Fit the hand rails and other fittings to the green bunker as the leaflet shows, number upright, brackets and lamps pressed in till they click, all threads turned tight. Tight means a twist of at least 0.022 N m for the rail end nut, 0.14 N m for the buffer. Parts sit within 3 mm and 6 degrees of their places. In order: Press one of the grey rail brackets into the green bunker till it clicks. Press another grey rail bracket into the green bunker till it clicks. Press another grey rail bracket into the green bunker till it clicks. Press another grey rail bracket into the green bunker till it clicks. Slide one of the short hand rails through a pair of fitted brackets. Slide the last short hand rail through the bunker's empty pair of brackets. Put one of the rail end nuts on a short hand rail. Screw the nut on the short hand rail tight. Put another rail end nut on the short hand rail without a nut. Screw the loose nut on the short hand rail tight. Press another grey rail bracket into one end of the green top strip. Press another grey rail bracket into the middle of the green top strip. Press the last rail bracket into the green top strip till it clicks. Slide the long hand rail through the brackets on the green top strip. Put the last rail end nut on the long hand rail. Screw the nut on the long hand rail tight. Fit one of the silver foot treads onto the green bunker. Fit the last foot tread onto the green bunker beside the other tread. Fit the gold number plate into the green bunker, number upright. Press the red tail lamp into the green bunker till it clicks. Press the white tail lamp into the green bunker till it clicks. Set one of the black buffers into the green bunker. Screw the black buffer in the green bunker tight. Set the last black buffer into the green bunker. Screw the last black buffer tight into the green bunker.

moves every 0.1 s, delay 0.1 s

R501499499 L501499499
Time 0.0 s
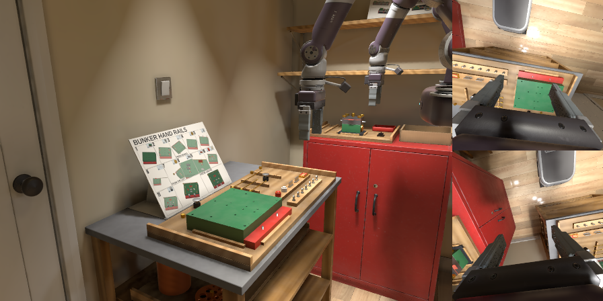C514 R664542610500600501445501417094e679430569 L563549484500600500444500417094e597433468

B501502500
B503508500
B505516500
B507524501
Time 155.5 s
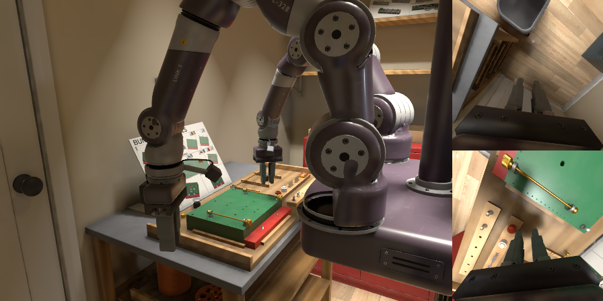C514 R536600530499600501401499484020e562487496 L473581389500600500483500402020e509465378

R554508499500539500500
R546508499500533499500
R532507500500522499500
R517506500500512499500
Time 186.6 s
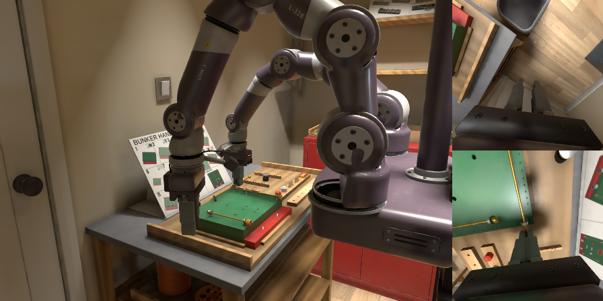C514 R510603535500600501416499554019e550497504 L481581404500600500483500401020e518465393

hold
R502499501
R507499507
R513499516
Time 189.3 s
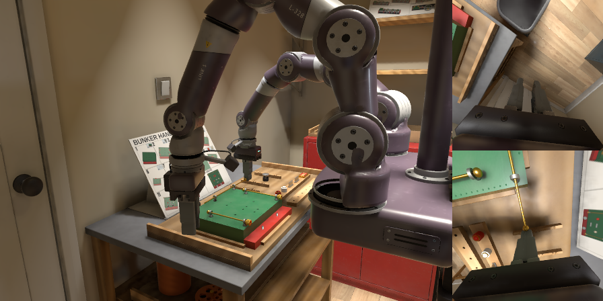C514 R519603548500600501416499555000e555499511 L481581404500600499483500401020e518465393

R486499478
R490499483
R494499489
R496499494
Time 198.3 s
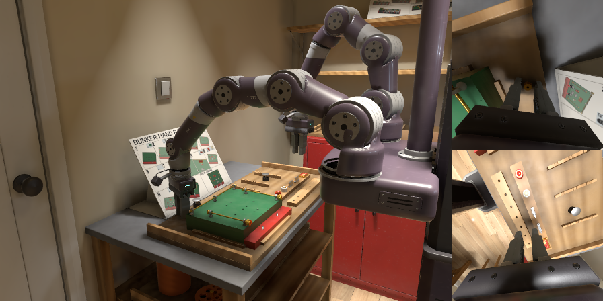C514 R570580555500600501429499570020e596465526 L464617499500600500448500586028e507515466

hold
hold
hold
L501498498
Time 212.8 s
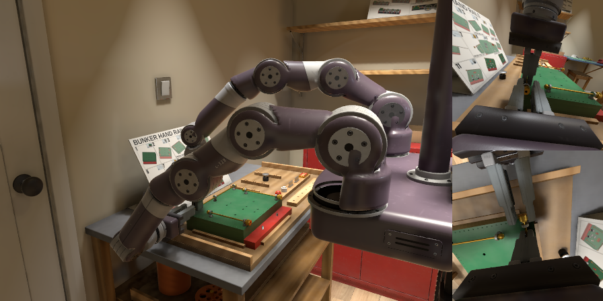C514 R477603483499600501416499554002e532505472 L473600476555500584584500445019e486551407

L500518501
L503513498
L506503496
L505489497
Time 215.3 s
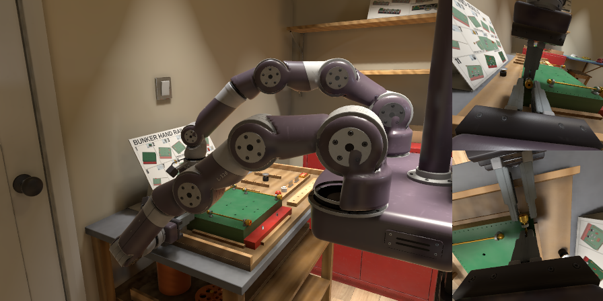C514 R477603483499600501416499554002e532505473 L472604476555499583583500445019e487558407

L506489497
L503481499
L500485501
L497494503
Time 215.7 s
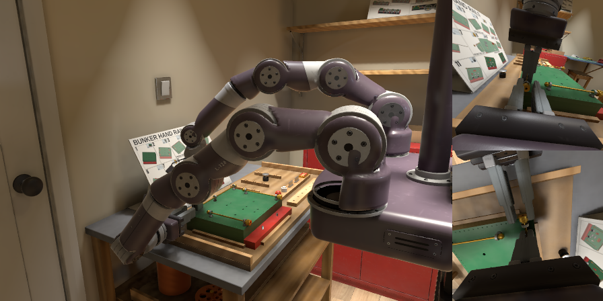C514 R477603483499600500416499554002e532505473 L473601475554500584584500446020e486553407

L497508503
L500517501
L503514499
L506504497
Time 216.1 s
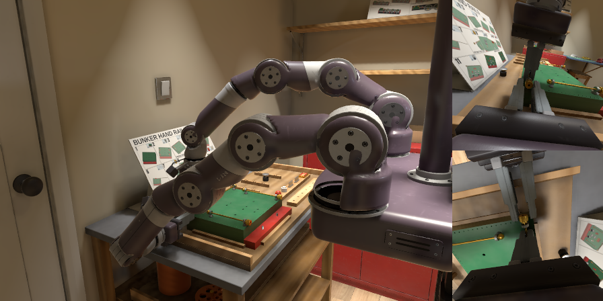C514 R477603483499600501416499554002e532505473 L472604476555499583583500445019e487558407

L506489497
L503480498
L500484501
L497494503
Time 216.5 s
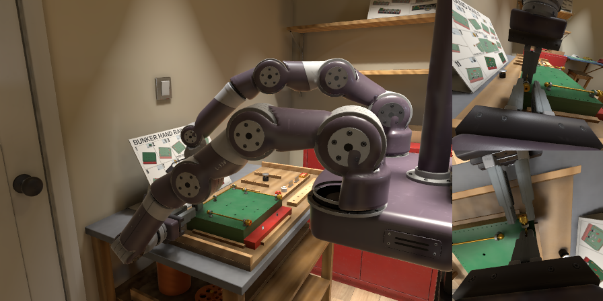C514 R477603483499600500416499554002e532505472 L473600475554500584584500446019e486552407

L497508502
L500518501
L503514499
L506503497
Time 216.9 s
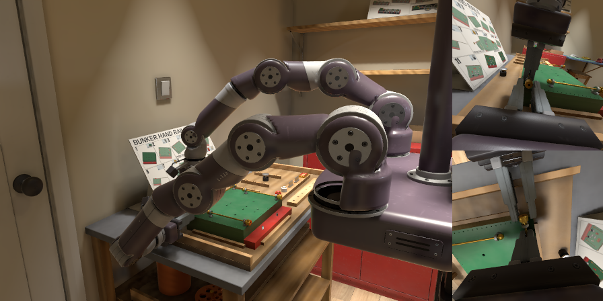C514 R477603483499600501416499554002e532505473 L473605476555499583583500445019e487558407

L505489497
L503481498
L501489500
L500502501
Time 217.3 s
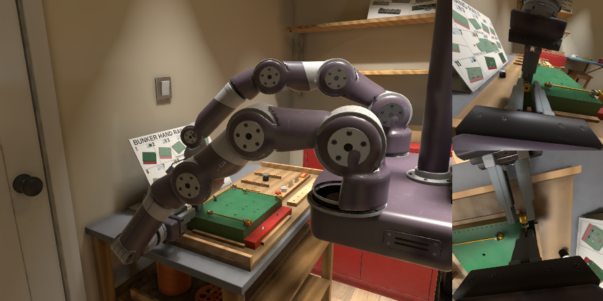C514 R477603483499600501416499554002e532505472 L473601475554500584584500446019e487553407

L500505501
hold
hold
L502499500500500500481
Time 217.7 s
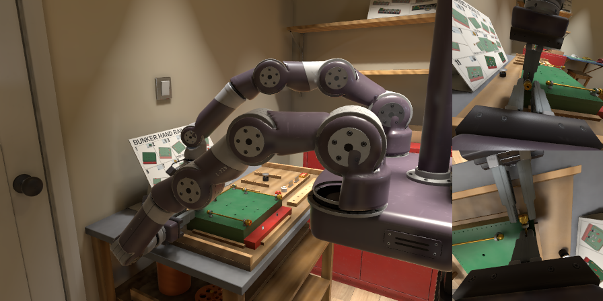C514 R477604483499600501416499554002e532505472 L473602475555500584584500445019e487555407

hold
hold
hold
L501499500501500502500
L501499500507500511500
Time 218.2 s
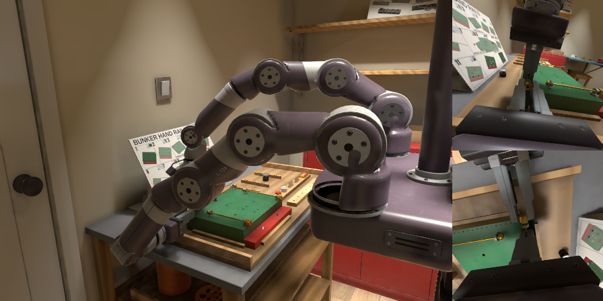C514 R477604483499600501416499554002e532505472 L473602475555499584584500445015e487555407

L502499500513500519510
L502499500510500515507
hold
hold
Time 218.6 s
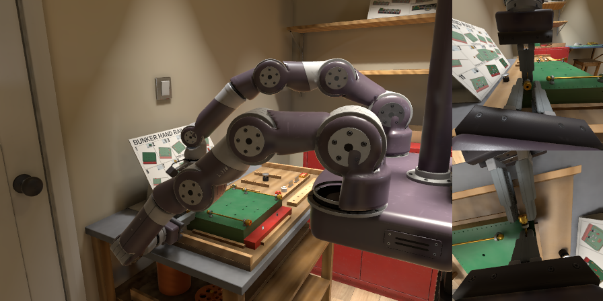C514 R477604483499600501416499554002e532505472 L473602475555500584581523447022e488556406

L501499500500500500500
hold
hold
R502498500 L501498499
R502497500500500500518 L500498497
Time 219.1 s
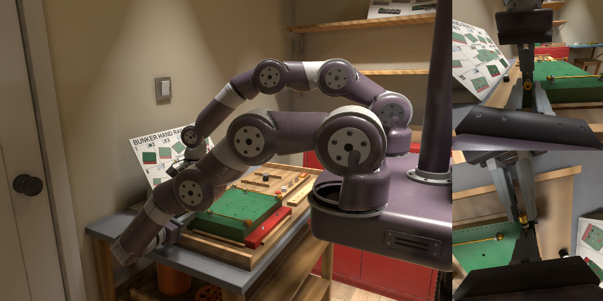C514 R477604483499600501416499554002e532505472 L473602475555500584581523447022e488556406

L499499495
R501496500 L498499494
R501491500 L498497496497497497500
R503486502 L499495497494492493500
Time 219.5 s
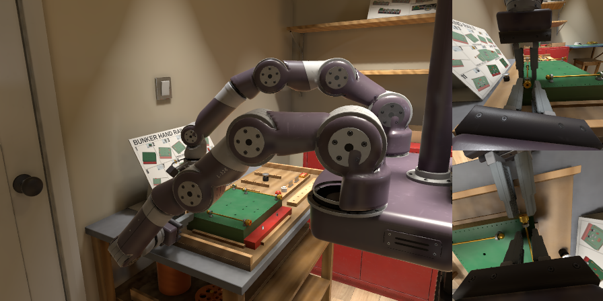C514 R477603483499600501416499554020e532504472 L472602474555500584581523447022e487557405

R516486511 L499491496489485488500
R530488523 L499489495484479483500
R540492531500500500497 L500487494482475481500
R545497535 L500486493482473480500
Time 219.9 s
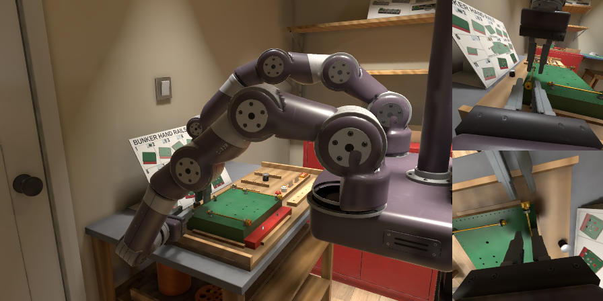C514 R483598488499600501416499554020e536497475 L470600472536505593593500464022e488541403

R547499537 L499486491483472480500
R546500537 L500487490484472481500
R546500536 L501487488485471482500
R546499536 L501486485485469482500
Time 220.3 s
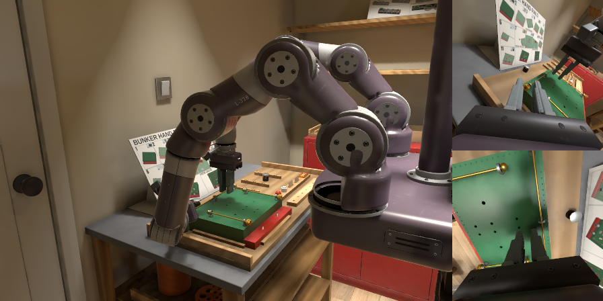C514 R499597502499600500416499554017e546489485 L470595469504521598595470503022e495517401

R546499536 L502486481485468483500
R546501536 L503486478485468485500
R546503537e512500513 L503486473485468486500e536454503
R546505537 L504486467485467487500
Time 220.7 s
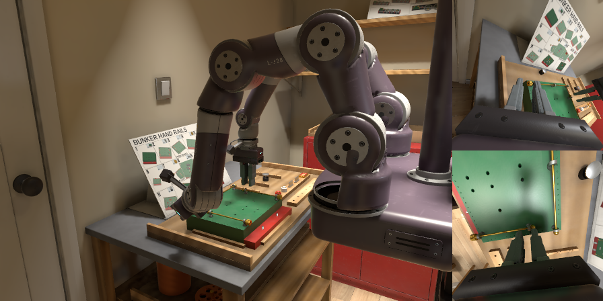C514 R521597520499600500416499554017e556485495 L471589459465548580567453558022e510495402

R545506536500500500500 L505487460483468487500
R546507536 L506488454481471485500
R546507536 L508489451480479481500
R545507536 L509491449481485477500
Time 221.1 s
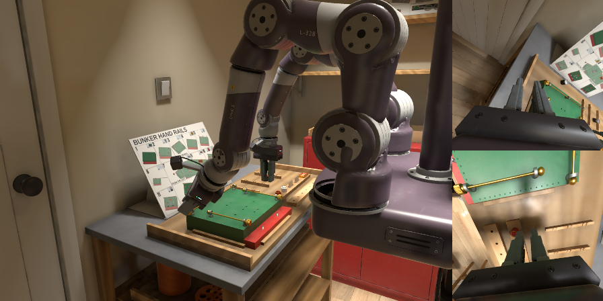C514 R540600537499600500416499555017e566486506 L474585442449574544521462590022e525478400

R544507535 L508492447483487475500
R542508533 L507493447484487475500
R532507525 L505494446486487476500
R520507516 L505495449488486479500
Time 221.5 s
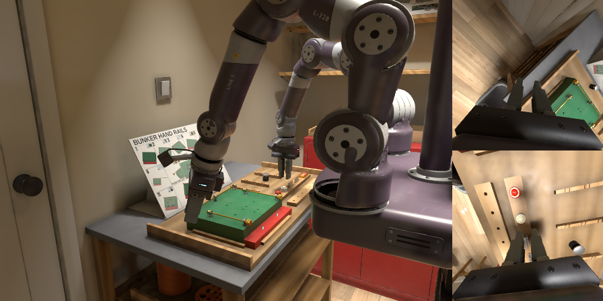C514 R556603551499600500416499554017e577490516 L479582423471594518494480598022e527468394

R509505507 L504496461492489484500
R503503502 L501497475495493490500
L498498487497497495500
hold
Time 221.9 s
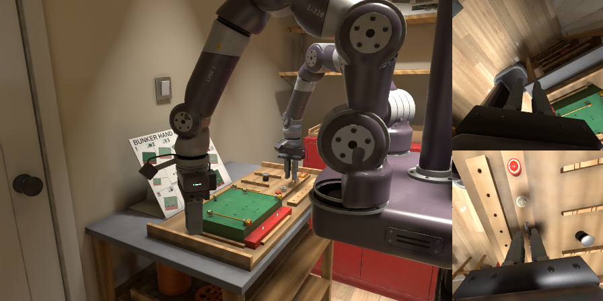C514 R563606557500600501416499554017e579493519 L483581404499600502472498596022e523467390

L498499499
hold
hold
hold
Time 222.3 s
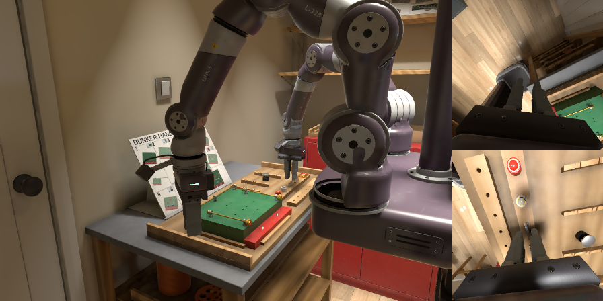C514 R563606557500600501416499554017e579493519 L482580403501600500472500596022e522467390

L498500499
R500499498 L498500498
hold
hold
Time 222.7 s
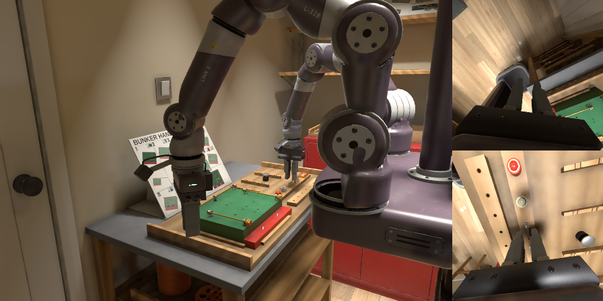C514 R563606557500600501416499554017e579493519 L482581403500600500472500596022e521467390

hold
R501503500
R501509500
R501512499
R500512499
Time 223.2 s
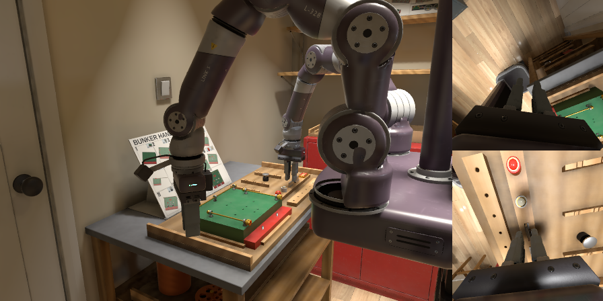C514 R563608557500600501416499554017e579495520 L482581403500600500472500596022e521467390

R500508499
R500503499500500500483
R501500499
hold
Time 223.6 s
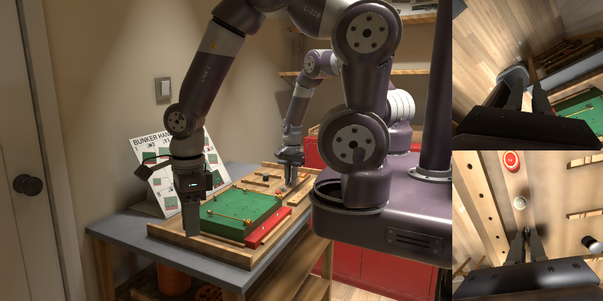C514 R563612557500600501416500554003e578498521 L482581403500600500472500596022e521467390

hold
hold
R501496499
R501491499
R500484499
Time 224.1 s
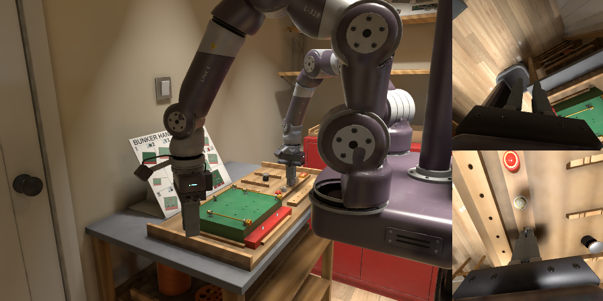C514 R563612557500600501416500554003e579497521 L482581403500600500472500596022e521467390

R498478496
R489478484
R478482469
R470486459500500500500
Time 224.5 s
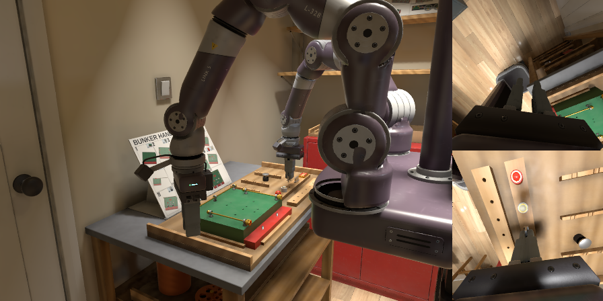C514 R561604554500600501416499554003e578491517 L482581403500600500472500596022e521467390

R466488455
R465489454
R466490453
R466490453
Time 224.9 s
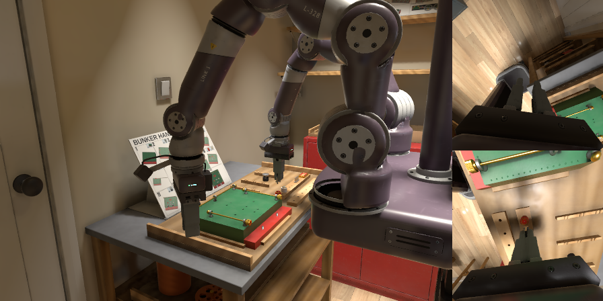C514 R548599536500600502416499555003e570483505 L482581403500600500472500596022e521467390

R466491454
R466493453
R465496453
R465500453
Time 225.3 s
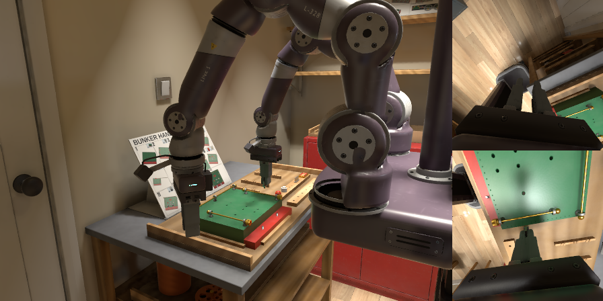C514 R533595516500600502416499554003e562479492 L482581403500600500472500596022e521467390

R466504454
R469507457
R472509463
R480508473
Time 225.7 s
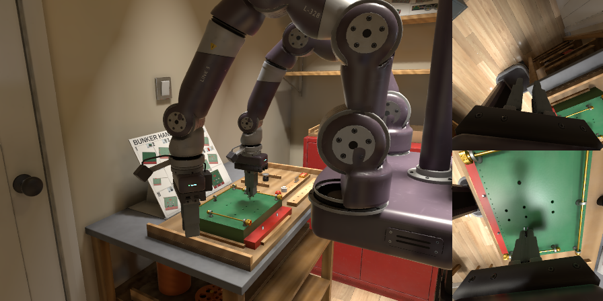C514 R519597496500600501416499554003e554481481 L482581403500600500472500596022e521467390

R488505483
R495502492
hold
hold
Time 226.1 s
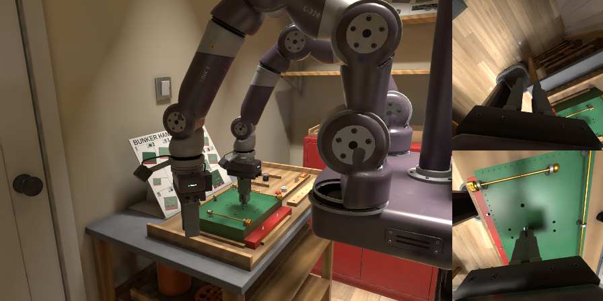C514 R513600487499600500416499555003e549484476 L482581402500600500472500596022e521467390

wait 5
R501502501
R501503501
R501504500
R501504499
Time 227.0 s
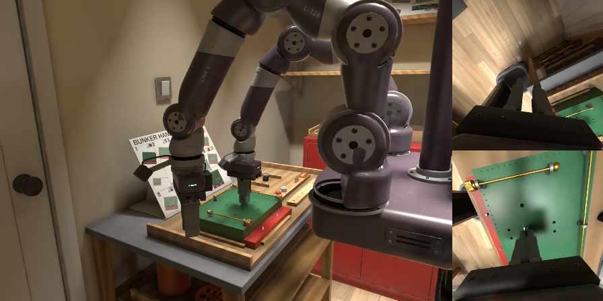C514 R513600488499600500416499554003e549485476 L482581402500600500472500596022e521467390

R501503499
R502502500
R501503500
R501503500
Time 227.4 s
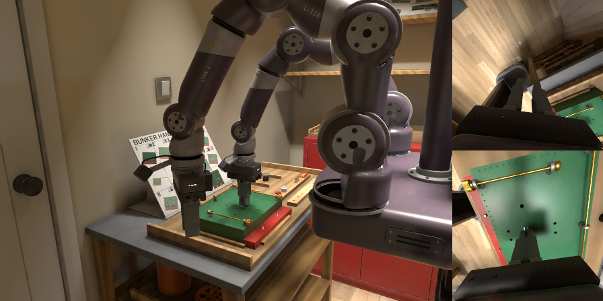C514 R513602488499600500416499554003e548485477 L482581402500600500472500596022e521467390

R501502500
R501502500
hold
R501501500
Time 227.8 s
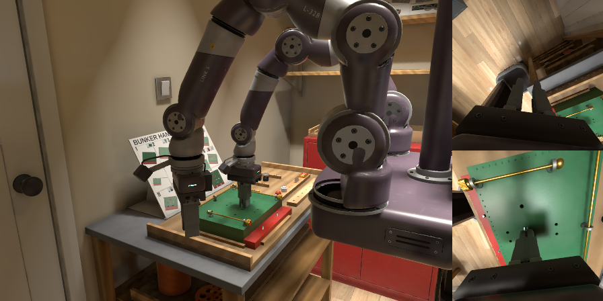C514 R513603488499600500416499554003e548487477 L482581403500600500472500596022e521467390

R501502500
hold
hold
R501502500500500500515
hold
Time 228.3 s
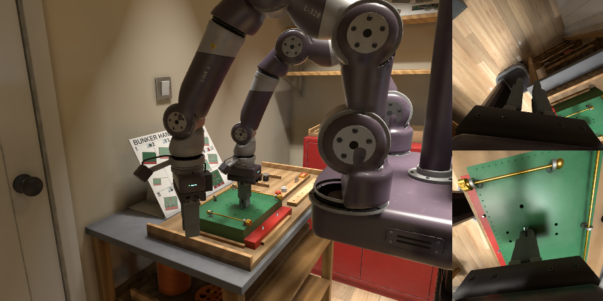C514 R513603488499600500416499554003e548487477 L482581402500600500472500596022e521467390

hold
hold
R501495499
R501490499
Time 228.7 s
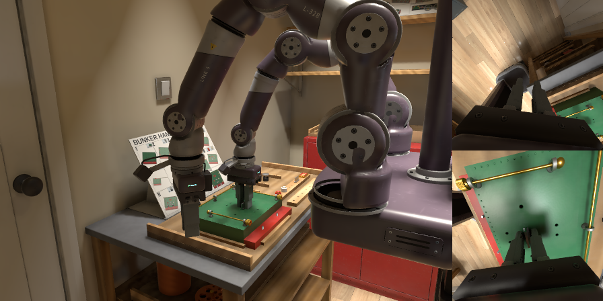C514 R513604488499600500416499554018e547487477 L482581403500600500472500596022e521467390

R505485505
R513483516
R521487527
R529495536
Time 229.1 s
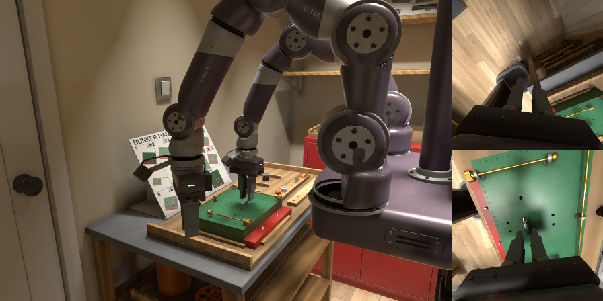C514 R516598492499600500416499554018e551483478 L482581402500600500472500596022e521467390

R533500541
R534502543
R533503543
R534504543
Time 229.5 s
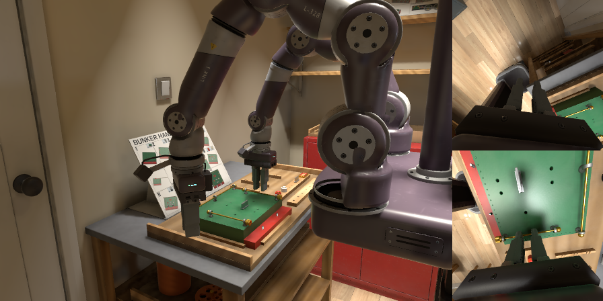C514 R529598510499600500416499554018e558481489 L482581403500600500472500596022e521467390

R534504543
R533504543
R533504543
R533504543
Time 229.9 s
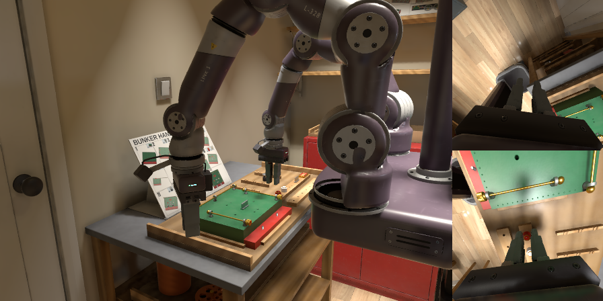C514 R543600529499600500416499554018e566483501 L482581403500600500472500596022e521467390

R534504542
R534505543
R533505543
R533504543
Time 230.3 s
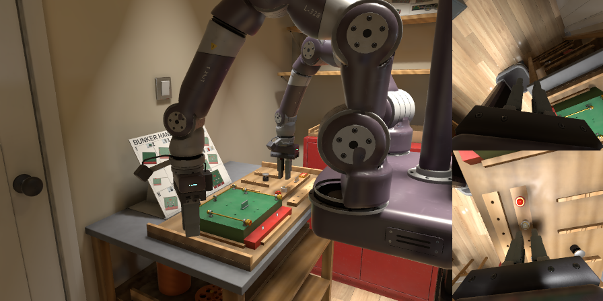C514 R556602548499600500416499554018e574487512 L482581403500600500472500596022e521467390

R533504542
R532504540
R526505533
R517506521
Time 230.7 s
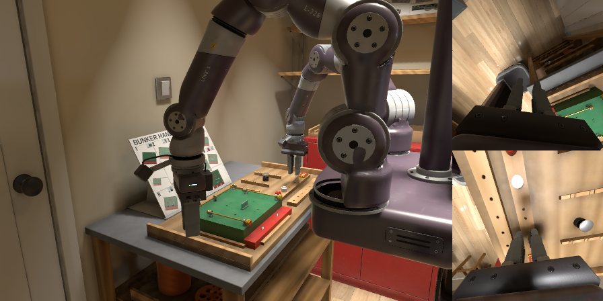C514 R569604567499600500416499555018e583494522 L482581403500600500472500596022e521467390

R509505510
R503503503
hold
R500500499
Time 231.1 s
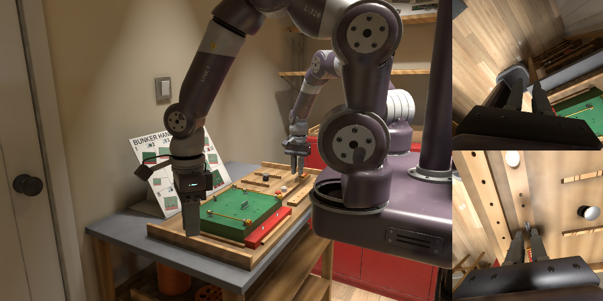C514 R572606571500600500416500554018e585498525 L482581403500600500472500596022e521467390

hold
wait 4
R500498498
hold
hold
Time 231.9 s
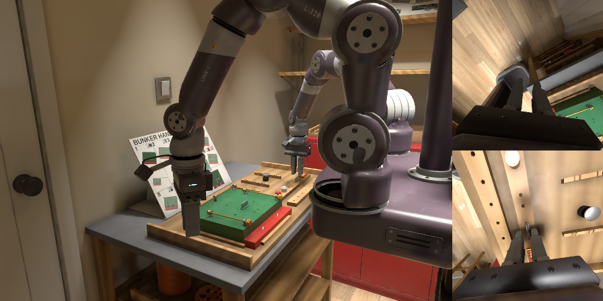C514 R572606571500600501416500554018e585498525 L482581403500600500472500596022e521467390

R500499499
hold
R500500499
R500504499
R500508499
R500511499
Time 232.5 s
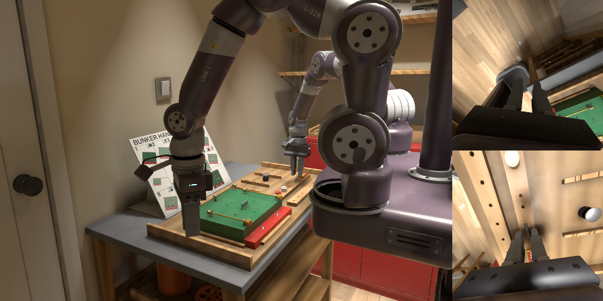C514 R572608571500600501416500554018e585499525 L482581403500600500472500596022e521467390

R501512499
R501508500
R500504499
R500500499
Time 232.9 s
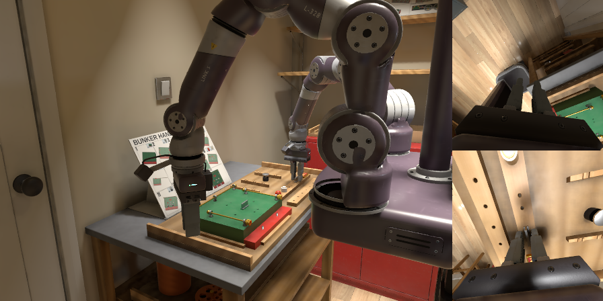C514 R572612571500600501416500554018e585502527 L482581403500600500472500596022e521467390

hold
R501499499500500500482
R500499499
hold
